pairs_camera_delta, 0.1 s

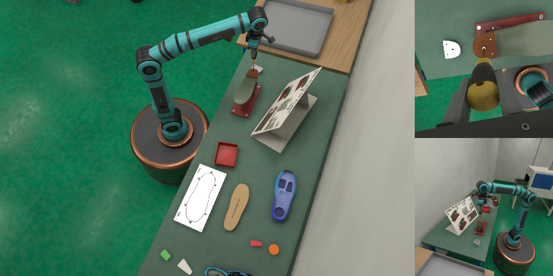R 241 -443 1591, 8 41 91, -34 87 -37, 31. Base. Camera 1588, -9 -43 -90

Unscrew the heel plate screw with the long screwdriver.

position x=+0 y=+1 z=+2 rotation rx=-0.1 ry=-0.2 rz=-0.2 grip=-10
